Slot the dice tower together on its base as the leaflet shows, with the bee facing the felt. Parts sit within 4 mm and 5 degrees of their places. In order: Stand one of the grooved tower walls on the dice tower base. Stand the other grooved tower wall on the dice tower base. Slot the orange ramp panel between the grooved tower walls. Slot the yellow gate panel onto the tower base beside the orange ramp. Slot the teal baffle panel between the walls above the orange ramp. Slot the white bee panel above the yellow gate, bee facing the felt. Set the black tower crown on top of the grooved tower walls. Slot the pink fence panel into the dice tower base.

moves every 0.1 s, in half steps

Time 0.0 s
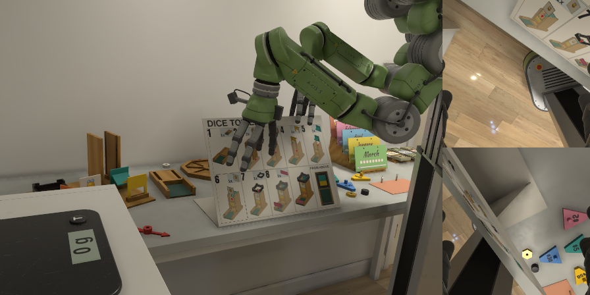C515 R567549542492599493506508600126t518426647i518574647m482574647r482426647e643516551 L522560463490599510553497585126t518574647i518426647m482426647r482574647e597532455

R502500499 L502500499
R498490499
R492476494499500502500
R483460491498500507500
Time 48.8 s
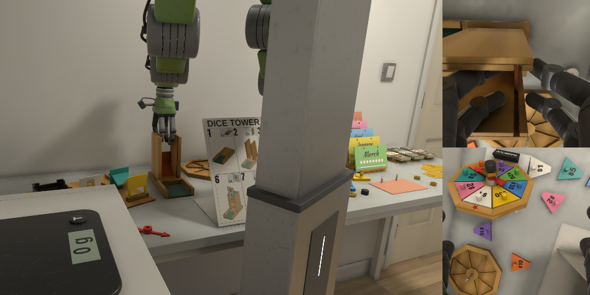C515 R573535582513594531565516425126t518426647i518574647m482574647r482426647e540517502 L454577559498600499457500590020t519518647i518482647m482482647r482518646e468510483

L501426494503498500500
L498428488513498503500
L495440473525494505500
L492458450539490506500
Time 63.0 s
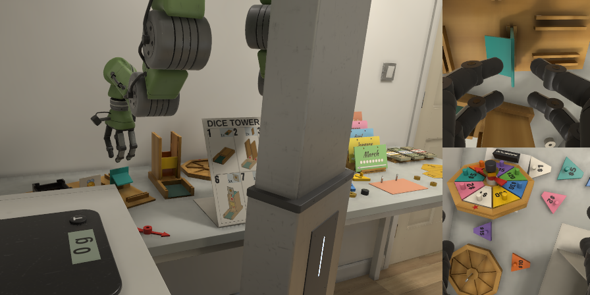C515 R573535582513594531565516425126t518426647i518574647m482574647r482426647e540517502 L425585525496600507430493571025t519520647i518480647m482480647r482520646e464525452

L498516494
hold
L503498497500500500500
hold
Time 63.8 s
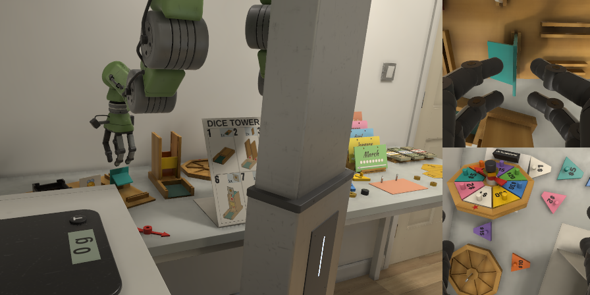C515 R573535582513594531565516425126t518426647i518574647m482574647r482426647e540517502 L425587525498600502429497571025t519520647i518480647m482480647r482520646e462524455

L502498499
hold
hold
hold
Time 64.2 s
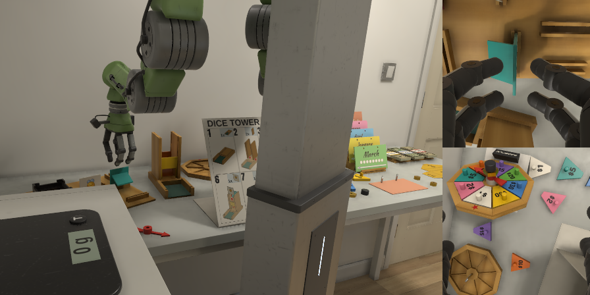C515 R573535582513594531565516425126t518426647i518574647m482574647r482426647e540517502 L425587525498600502429497571025t519520647i518480647m482480647r482520646e462524455

L500510497
L500520497
L500526497
L500526497501500502500
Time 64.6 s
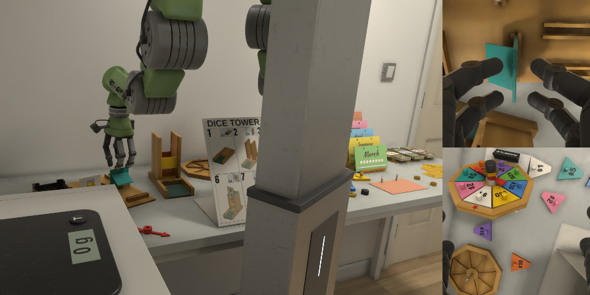C515 R573535582513594531565516425126t518426647i518574647m482574647r482426647e540517502 L425591525498600502429497571025t519520647i518480647m482480647r482520646e462525455

L502526496
L503520497
L500512497
hold
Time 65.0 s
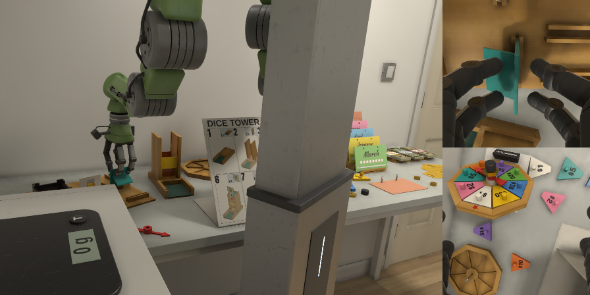C515 R573535582513594531565516425126t518426647i518574647m482574647r482426647e540517502 L425595525497600502429497571025t519520647i518480647m482480647r482520646e463526455

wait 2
Lt500494500i500505500m500505500r500495500
hold
Lt500494500i500505500m500505500
Lt500494500i500505500m500505500r500495500
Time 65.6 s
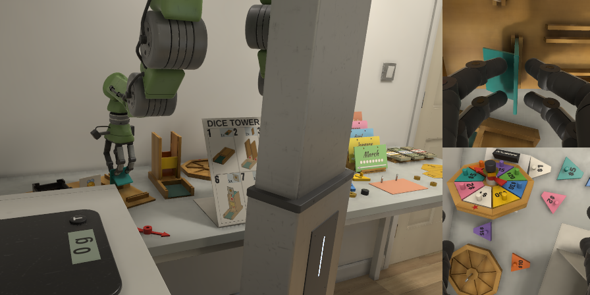C515 R573535582513594531565516425126t518426647i518574647m482574647r482426647e540517502 L425595525497600502429496571015t519515647i518484647m482484647r482516646e463526455

Lt500494500i500505500m500505500r500495500
Lt500494500i500505500m500505500
Lt500494500i500505500m500506500r500495500
Lt500495500i500505500m500506500r500495500
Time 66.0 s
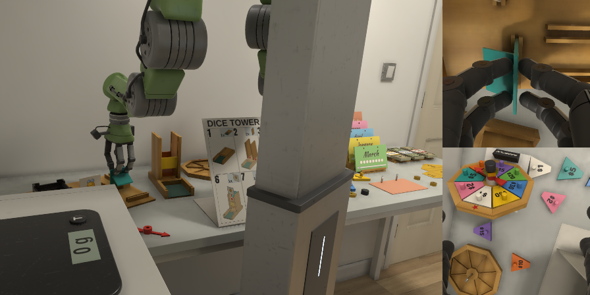C515 R573535582513594531565516425126t518426647i518574647m482574647r482426647e540517502 L425595525497600502429496571003t519508647i518489647m482490647r482511646e463526455

L502492499t500499499i500505500m500506500r500495500
L502482499i500501499m500501499r500495500
L500472497t500491496i500510495m500510495r500492496
L500470497t500484493i500518491m500519490r500483491
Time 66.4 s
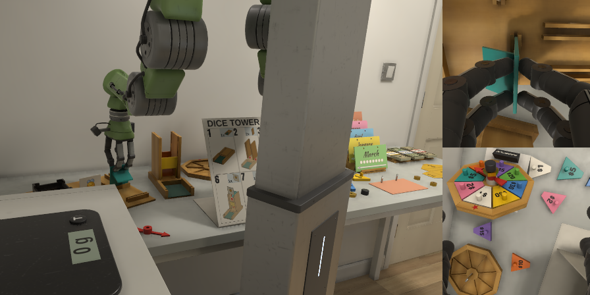C515 R573535582513594531565516425126t518426647i518574647m482574647r482426647e540517502 L425592525497600503429496571001t519508647i518491647m482491647r482507647e463526455

L500464497503502500500t500480490i500525486m500527485r500477486
L502454499505502503500m500526486
L506438501509502505500m500525486
L514418507516504507500
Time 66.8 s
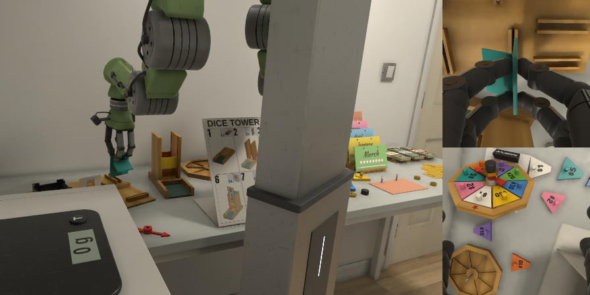C515 R573535582513594531565516425126t518426647i518574647m482574647r482426647e540517502 L426582525495600507430492571000t519505647i518491646m482492647r482506646e464525452

L520406515523508509500
L529404525529510513500
L538410536529512513500
L545418548526514510500
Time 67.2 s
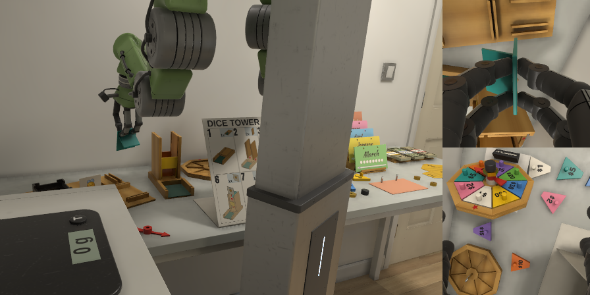C515 R573535582513594531565516425126t518426647i518574647m482574647r482426647e540517502 L431563531488596526437472572000t519505647i518491646m482492647r482506646e469525447

L553432557521516506500
L558444566513518503500
L561458574496518498500
L565472579479518494500
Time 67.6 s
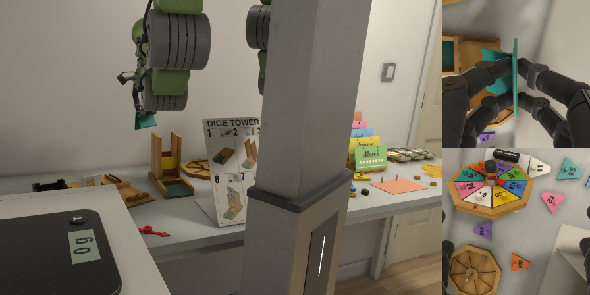C515 R573535582513594531565516425126t518426647i518574647m482574647r482426647e540517502 L443551545489593535447465577000t519505647i518491646m482492647r482506646e470521455

L561488574464518491500
L547504560455516490500
L532510538461512491500
L517512517472508495500
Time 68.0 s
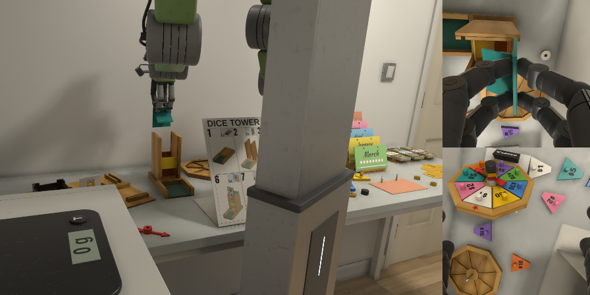C515 R573536583513594531565516425126t518426647i518574647m482574647r482426647e540517502 L454551558498600508455492589000t519505647i518491646m482492647r482506646e468506479

L507510502485504497500
L502504496
hold
hold
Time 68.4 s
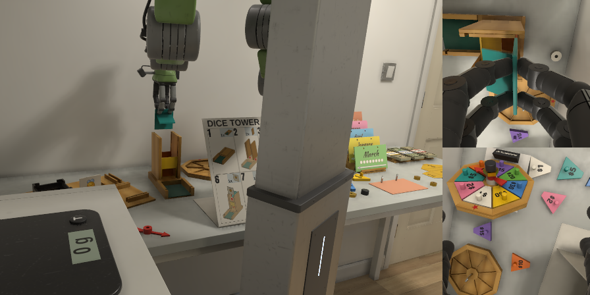C515 R573535582513594531565516425126t518426647i518574647m482574647r482426647e540517502 L455552558499600500456499590000t519505647i518491646m482492647r482506646e468502483

hold
L498504501500502497500
L497508503
L497508500500502497500
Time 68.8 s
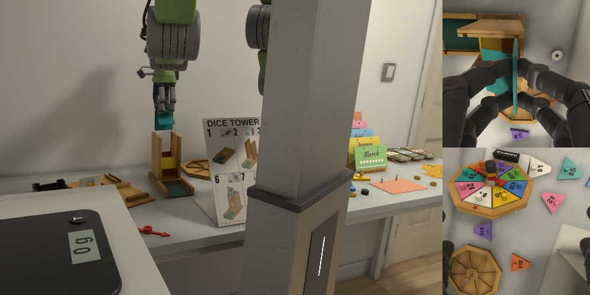C515 R573535582513594531565516425126t518426647i518574647m482574647r482426647e540517502 L454554559501600500457500590000t519505647i518491646m482492647r482506646e468502483

L499504498
L502504496
L502506496t500483491i500525486
L500508497
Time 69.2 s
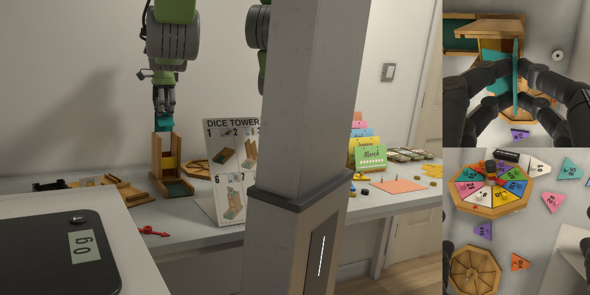C515 R573535582513594531565516425126t518426647i518574647m482574647r482426647e540517502 L454555559502600500457500590000t519505647i518491646m482492647r482506646e467503483

L499508498
hold
hold
hold
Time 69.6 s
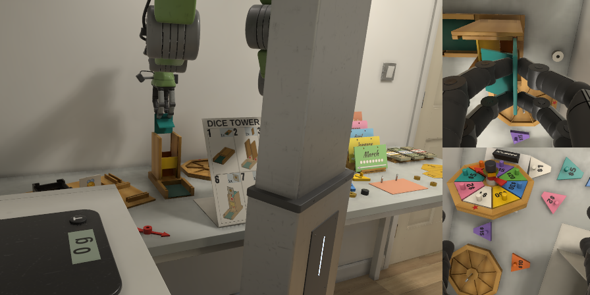C515 R573535582513594531565516425126t518426647i518574647m482574647r482426647e540517502 L454556559502600500457500590000t519505647i518491646m482492647r482506646e467503483

hold
hold
L502498496
hold
L502498496
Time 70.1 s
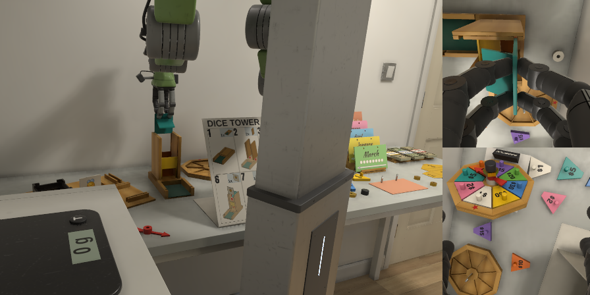C515 R573535582513594531565516425126t518426647i518574647m482574647r482426647e540517502 L454556559502600501457500590000t519505647i518491646m482492647r482506646e467504483

hold
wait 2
L499510496
L499524496
L500538497
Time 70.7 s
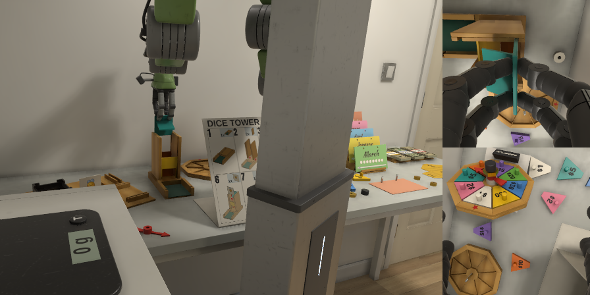C515 R573535582513594531565516425126t518426647i518574647m482574647r482426647e540517502 L454559559502600500457500590000t519505647i518491646m482492647r482506646e467505483

L500544497
L500548497500500500500
L500546497
L500534497
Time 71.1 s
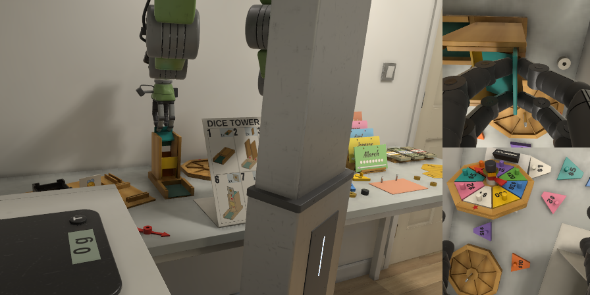C515 R573535582513594531565516425126t518426647i518574647m482574647r482426647e540517502 L454569559502600500457501590000t519505647i518491646m482492647r482506646e467508483

L500520497
L499512496
L500510497
hold
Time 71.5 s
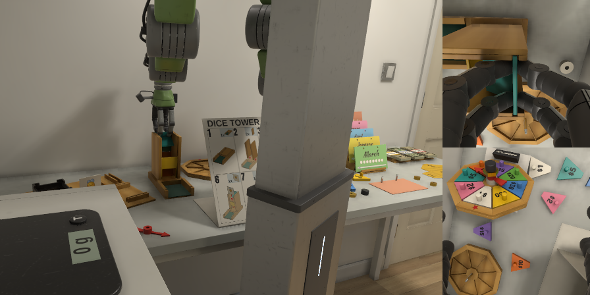C515 R573535582513594531565516425126t518426647i518574647m482574647r482426647e540517502 L454573559501600500457500590000t519505647i518491646m482492647r482506646e467509483

L502500496
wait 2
Lt500487494i500519490m500519490r500483490
L500498497t500496498i500507497m500507497r500494497
Lt500501500i500499500m500499500r500501500
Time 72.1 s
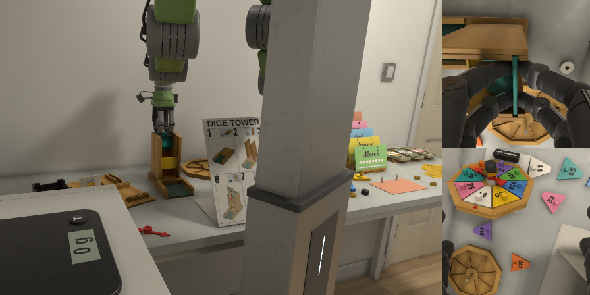C515 R573535582513594531565516425126t518426647i518574647m482574647r482426647e540517502 L454573559501600500457500590000t519506647i518491646m482492647r482507646e467509483

Lt500501500i500499500r500501500
Lt500502500i500498500m500498500r500501500
Lt500502500i500498500m500498500r500502500
Lt500507500i500495500m500495500r500505500
Lt500508500i500493500m500493500r500508500
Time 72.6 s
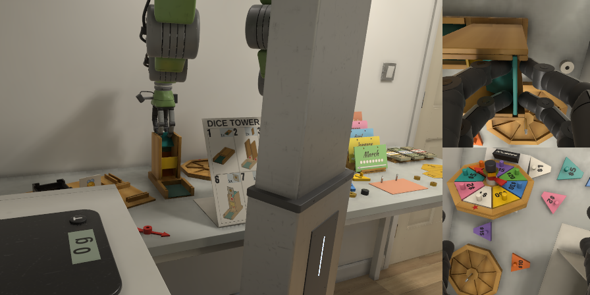C515 R573535582513594531565516425126t518426647i518574647m482574647r482426647e540517502 L454573559502600500457500590009t519512647i518487647m482488647r482511646e467509483

Li500496500m500495500r500505500
hold
L500496497t500502500i500499500m500498500r500502501
L500484497t500504500i500496500m500496500r500505501
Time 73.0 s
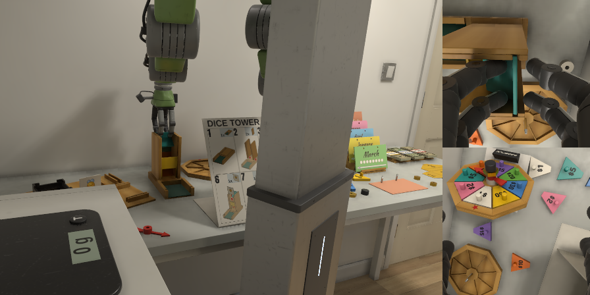C515 R573535582513594531565516425126t518426647i518574647m482574647r482426647e540517502 L454572559502600500457500590018t519517647i518483647m482483647r482516647e467509483

L499468496501500502500r500505500
L493448488511498504500r500503500
L485436473522494505500i500499500
L467446447535490508500
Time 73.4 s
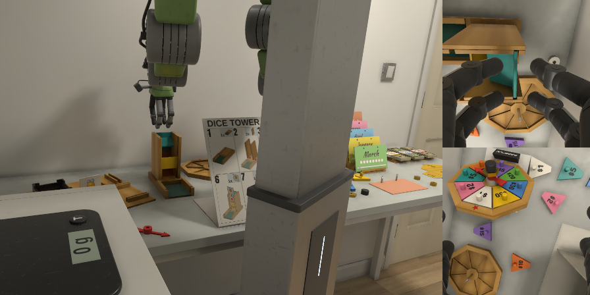C515 R573536582513594531565516425126t518426647i518574647m482574647r482426647e540517502 L452561556499599512455489589024t519520647i518480647m482480647r482520647e468511476

L447466424540486511500
L439490410536486512500
L437506412526486512500
L437520415516486510500
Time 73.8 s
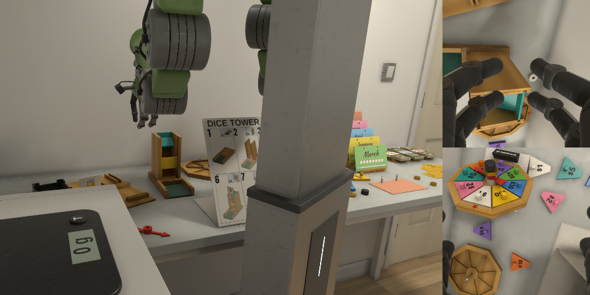C515 R573535582513594531565516425126t518426647i518574647m482574647r482426647e540517502 L439560539488593534449465578024t519520647i518480647m482480647r482520647e470524451

L438526419508486506500
L439532420499488506500
L439536423494488502500
L440540425487486497500
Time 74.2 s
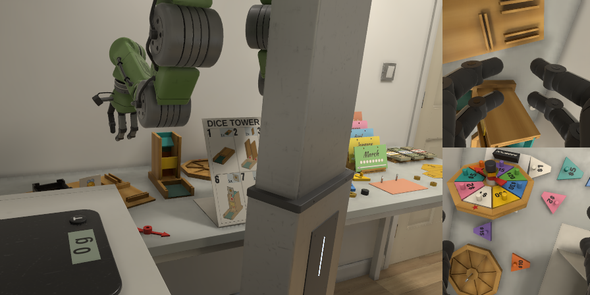C515 R573535582513594531565516425126t518426647i518574647m482574647r482426647e540517503 L426567523483593532442464573024t519520647i518480647m482480647r482520647e472528438

L442544426483486496500
L443548428477488491500
L447554433473488486500
L454556445470488483500
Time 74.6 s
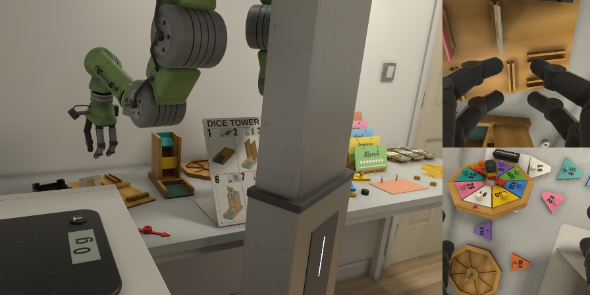C515 R573535582513594531565516425126t518426647i518574647m482574647r482426647e540517502 L414578508489598515433482572024t519520647i518480647m482480647r482520647e468528438

L464554457472490482500
L475544474479494484500
L489530486485496489500
L496516493
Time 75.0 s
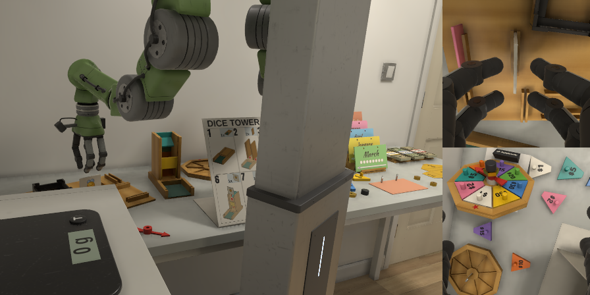C515 R573535582513594531565516425126t518426647i518574647m482574647r482426647e540517502 L410586503500600500429500571024t519520647i518480647m482480647r482520647e461526444

hold
hold
L502498499500500500500
hold
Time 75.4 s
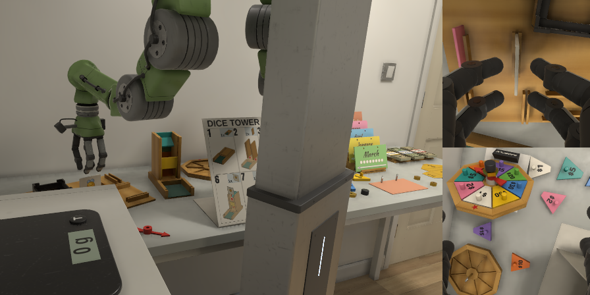C515 R573535582513594531565516425126t518426647i518574647m482574647r482426647e540517502 L410587503500600500429500571024t519520647i518480647m482480647r482520647e461526445

hold
hold
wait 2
L502498499
hold
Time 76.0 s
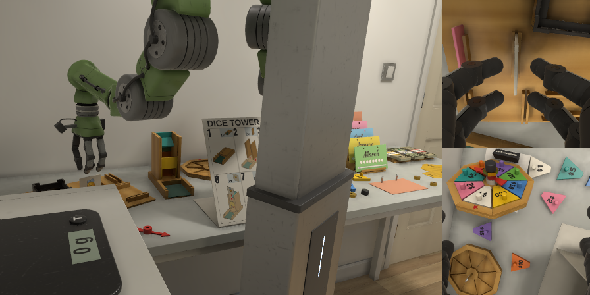C515 R573535582513594531565516425126t518426647i518574647m482574647r482426647e540517502 L410587503500600500429500571024t519520647i518480647m482480647r482520647e461526445

L502500499
L502500499
hold
L502504499
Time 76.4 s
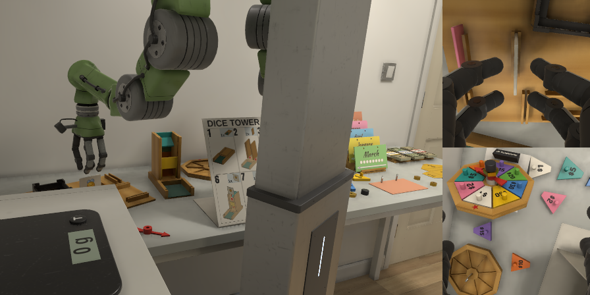C515 R573535582513594531565516425126t518426647i518574647m482574647r482426647e540517502 L410587503500600500429500571024t519520647i518480647m482480647r482520647e461526445

L502514499
L500524497
L500528497
L502526499500500500500
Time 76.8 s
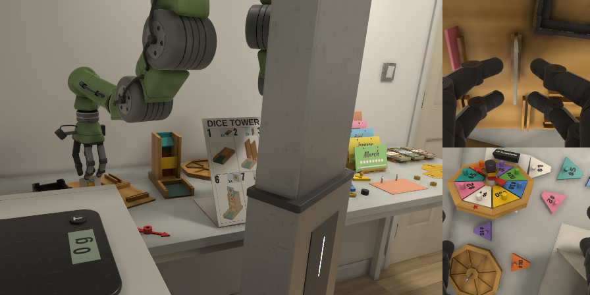C515 R573535582513594531565516425126t518426647i518574647m482574647r482426647e540517502 L410592503500600500429500571024t519520647i518480647m482480647r482520647e461527445

L502524499
L502516499
L500506497
hold
hold
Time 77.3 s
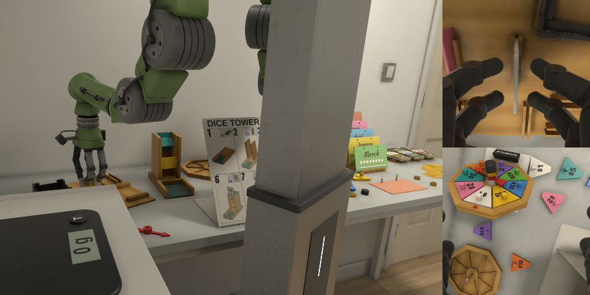C515 R573535582513594531565516425126t518426647i518574647m482574647r482426647e540517502 L410595503500600500429500571024t519520647i518480647m482480647r482520647e461528445

Lt500494500i500505500m500506500r500495500
hold
Lt500494500i500505500m500506500r500494500
Lt500494500i500505500m500506500r500494500
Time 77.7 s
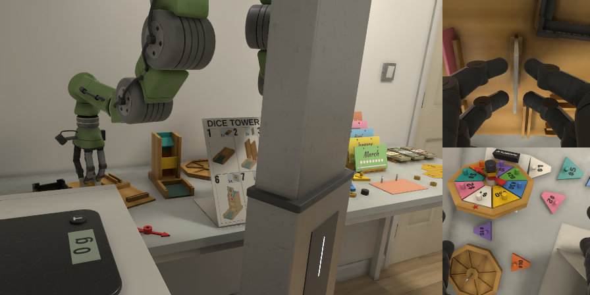C515 R573535582513594531565516425126t518426647i518574647m482574647r482426647e540517502 L410595503500600500429500571013t519514647i518485647m482486647r482515647e461528445

Lt500494500i500505500m500506500r500494500
Lt500494500i500505500m500506500r500494500
Lt500494500i500505500m500506500r500494500
Lt500495500i500505500m500506500r500494500
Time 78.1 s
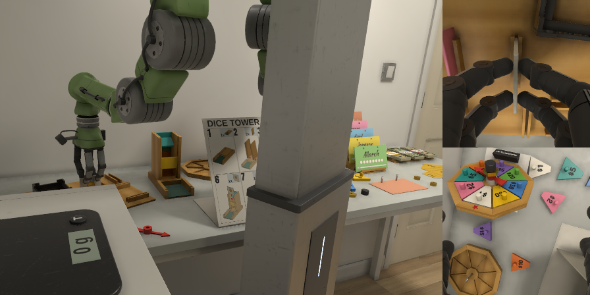C515 R573535582513594531565516425126t518426647i518574647m482574647r482426647e540517502 L410595503500600500429500571002t519508648i518490647m482491648r482508647e461528445

Lt500499499i500506500m500502499r500498500
Lt500494497i500507497m500509496r500493497
Lt500488493i500515492m500518490r500484491
Lt500481490i500522487m500525486r500475486
L502492499t500481490i500523486m500526485r500475485
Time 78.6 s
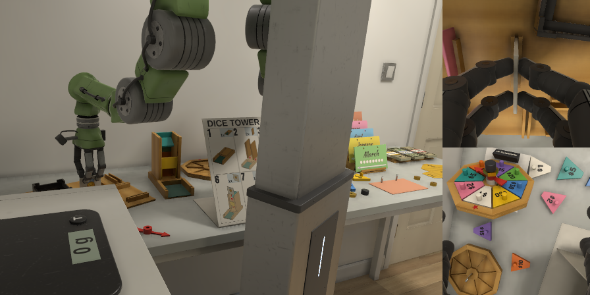C515 R573535582513594531565516425126t518426647i518574647m482574647r482426647e540517502 L410595503500600500429500571000t519506647i518492646m482492647r482507647e461528445

L502480499t500482491i500523487r500476486
L502468499501500502500
L504462499504502505500
L514448504510504509500
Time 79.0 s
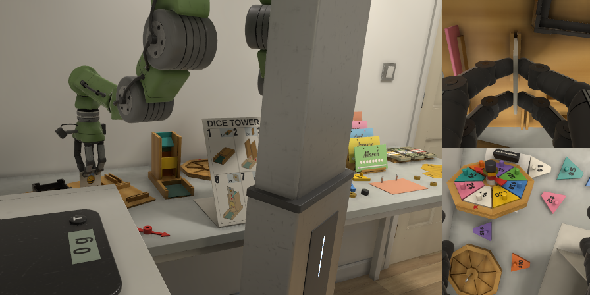C515 R573535582513594531565516425126t518426647i518574647m482574647r482426647e540517502 L410589503498600501430498571000t519506646i518492646m482493647r482507646e462527444

L527432514521506516500
L542422525527508520500e548498455
L555420535529510520500
L564422543528512515500
